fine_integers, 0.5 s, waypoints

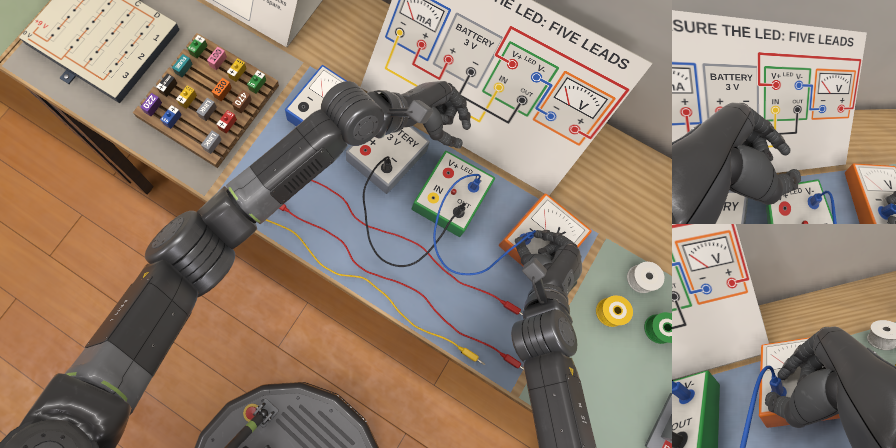R 686 -28 873, 29 63 -72, 92 -40 2, 9, tips 18 29 124, 15 64 126, 7 44 66, -10 42 59, -22 40 53. L 716 175 974, 18 -68 -71, -97 -26 0, 10, tips 15 -29 124, 15 -64 125, 7 -43 74, -10 -40 66, -21 -39 60. Base. Camera 287 53 1873, 19 18 -96, 66 -75 -1
68553,-2845,87292,-21689,-14293,-8909,926,1812,2941,12436,1508,6367,12559,678,4365,6594,-1014,4207,5913,-2214,4004,5343,71553,17505,97406,20158,-15485,8334,953,1549,-2916,12414,1536,-6426,12540,651,-4312,7391,-989,-4036,6603,-2102,-3918,5967,0,0,0

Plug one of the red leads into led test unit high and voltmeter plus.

68389,-3369,87812,-21708,-14368,-8973,992,1542,2926,12433,1481,6420,12559,583,4336,7185,-1009,4138,6423,-2154,3956,5831,70974,18181,97178,20391,-15638,8759,998,1670,-2841,12361,1544,-6377,12532,646,-4320,7411,-992,-4050,6634,-2070,-3915,5974,8,9,0
